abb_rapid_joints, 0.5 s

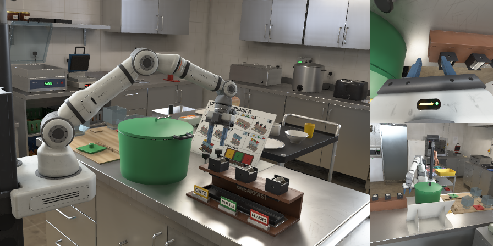R joints 17 46 67 -13 83 147, 630 -228 193, -31 -14 -94, 33 -94 3, 50. Torso joints 589. Base. Camera -387 -1312 641, 60 76 -25, 79 -61 5
MoveAbsJ [17.1,46.0,66.6,-13.1,83.0,147.1], vmax, fine, tool0;
g_MoveTo 50.2;
Set_torso [589.0];
Set_base [0.0,0.0,0.0];

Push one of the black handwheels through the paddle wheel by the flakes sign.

MoveAbsJ [10.3,50.8,61.2,-14.8,85.5,145.5], vmax, fine, tool0;
Set_base [0.1,0.0,0.0];
